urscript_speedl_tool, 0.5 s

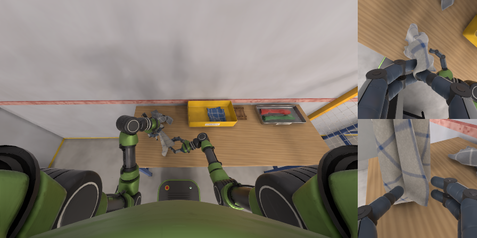R -47 859 312, -86 40 30, 33 -2 95, 41, tips 0 -30 146, 12 29 147, -12 28 147. L -129 640 304, 8 99 13, 86 -13 49, 0, tips 0 6 142, 12 -7 145, -12 -5 144. Base. Head 0 58. Camera 978, 0 85 53, 100 0 0

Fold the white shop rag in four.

speedl(in_tool([0.000, 0.000, 0.000, 0.00, 0.00, 0.00]), a=5) # right
rq_move(221) # right
set_thumb([0.000, 0.033, -0.009]) # right
set_index([0.000, -0.029, -0.005]) # right
set_middle([0.000, -0.028, -0.007]) # right
speedl(in_tool([0.000, 0.000, 0.000, 0.00, 0.00, 0.00]), a=5) # left
rq_move(255) # left
set_thumb([0.000, 0.000, 0.000]) # left
set_index([0.000, 0.000, 0.000]) # left
set_middle([0.000, 0.000, 0.000]) # left
set_base([0.000, 0.000, 0.000])
set_head([0.00, 0.00])
